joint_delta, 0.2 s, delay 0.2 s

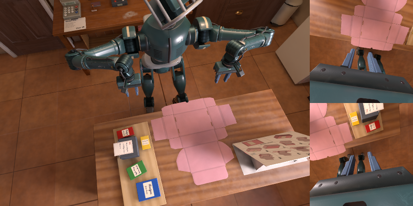R joints 120 61 -87 121 109 -102 62, 371 -241 1197, 18 0 -98, 1 -100 0, 39. L joints 115 60 -80 120 109 -105 63, 369 239 1197, 17 -1 -98, -1 -100 1, 39. Torso joints 443. Base. Camera 778 -168 1984, -39 4 -92, 15 99 -2

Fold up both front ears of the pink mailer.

R500501500500500500500500 B532560520
